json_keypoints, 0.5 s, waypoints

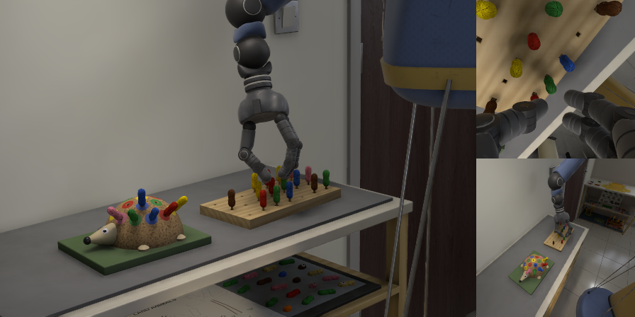R 458 -438 908, -24 29 -92, -97 -6 24, 18, tips 0 -21 177, 15 19 178, -15 20 178. Base. Camera 55 1146 1357, 28 -93 -25, -96 -28 -3
{"arm": {"points": [487.5, -472.8, 1019.3, 476.5, -436.6, 903.9, 439.9, -438.9, 912.8], "thumb": [0.0, -20.8, 176.9], "index": [15.2, 19.2, 177.7], "middle": [-15.2, 19.6, 177.9]}, "base": [0.0, 0.0, 0.000]}

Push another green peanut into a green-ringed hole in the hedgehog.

{"arm": {"points": [489.6, -471.5, 985.2, 476.8, -436.3, 869.7, 440.4, -438.9, 879.1], "thumb": [0.0, -20.6, 176.8], "index": [15.2, 19.1, 177.6], "middle": [-15.2, 19.9, 178.0]}}
